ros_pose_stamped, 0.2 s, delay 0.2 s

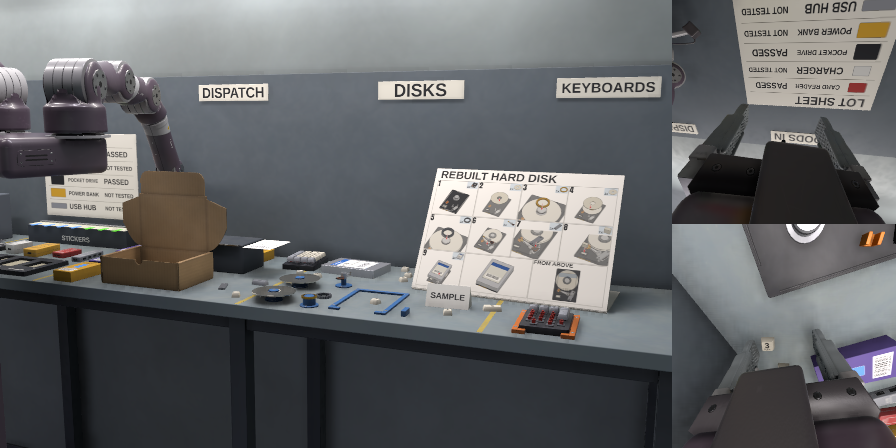R 478 97 865, 1 1 -100, -99 -12 -1, 76. L 250 346 1128, 97 22 -7, -20 96 18, 94. Base. Camera -677 -1599 1245, 73 67 -15, 68 -74 0
right_pose: {position: {x: 0.4780, y: 0.0967, z: 0.8645}, orientation: {x: -0.750, y: 0.662, z: -0.002, w: 0.005}}
right_gripper: {position: 0.0757}
left_pose: {position: {x: 0.2504, y: 0.3461, z: 1.1282}, orientation: {x: -0.013, y: 0.732, z: 0.138, w: 0.667}}
left_gripper: {position: 0.0940}
base: {forward: 0.0000, left: 0.0000, turn_left: 0.000}

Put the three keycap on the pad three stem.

right_pose: {position: {x: 0.4772, y: 0.1001, z: 0.8594}, orientation: {x: -0.750, y: 0.662, z: -0.002, w: 0.005}}
left_pose: {position: {x: 0.2504, y: 0.3462, z: 1.1282}, orientation: {x: -0.013, y: 0.731, z: 0.139, w: 0.668}}
base: {forward: 0.0001, left: 0.0002, turn_left: 0.000}
